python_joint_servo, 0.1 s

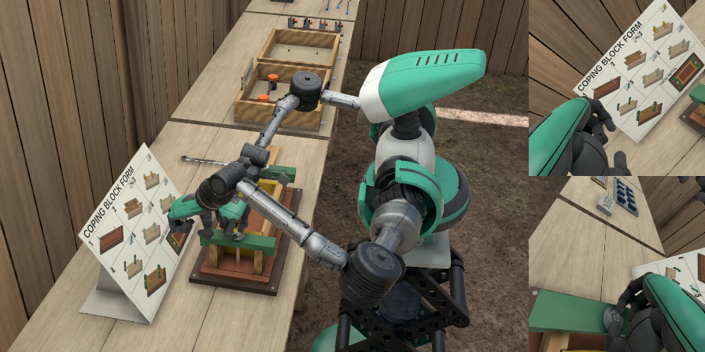R joints 106 10 -99 92 88 -46 17, 442 177 129, 0 1 -100, 36 93 1, 4, tips 18 32 107, 18 59 109, 6 43 65, -9 41 58, -21 41 53. L joints 141 81 -113 103 96 -72 8, 498 369 282, 0 0 -100, -97 25 0, 17, tips 16 -24 107, 17 -69 107, 6 -43 74, -10 -40 66, -22 -39 60. Torso joints 248. Base. Camera 155 1352 1148, 15 -81 -56, -98 -20 3
right.servo_j([1.842, 0.172, -1.736, 1.600, 1.539, -0.795, 0.289])
right.gripper.move(0.004)
right.move_thumb(0.018, 0.032, 0.107)
right.move_index(0.018, 0.059, 0.109)
right.move_middle(0.006, 0.043, 0.065)
right.move_ring(-0.009, 0.041, 0.058)
right.move_little(-0.021, 0.041, 0.053)
left.servo_j([2.458, 1.413, -1.973, 1.806, 1.681, -1.255, 0.144])
left.gripper.move(0.017)
left.move_thumb(0.016, -0.024, 0.107)
left.move_index(0.017, -0.069, 0.107)
left.move_middle(0.006, -0.043, 0.074)
left.move_ring(-0.010, -0.040, 0.066)
left.move_little(-0.022, -0.039, 0.060)
torso.move(0.248)
base.move(0.000, 0.000, 0.000)

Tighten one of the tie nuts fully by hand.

right.servo_j([1.866, 0.160, -1.759, 1.622, 1.471, -0.800, 0.446])
right.gripper.move(0.000)
right.move_thumb(0.021, 0.055, 0.092)
right.move_index(0.023, 0.035, 0.091)
right.move_middle(0.006, 0.044, 0.064)
right.move_ring(-0.010, 0.042, 0.056)
right.move_little(-0.021, 0.041, 0.052)
left.servo_j([2.459, 1.415, -1.973, 1.805, 1.681, -1.255, 0.142])
left.move_index(0.017, -0.069, 0.108)
left.move_ring(-0.010, -0.041, 0.065)
left.move_little(-0.021, -0.039, 0.060)
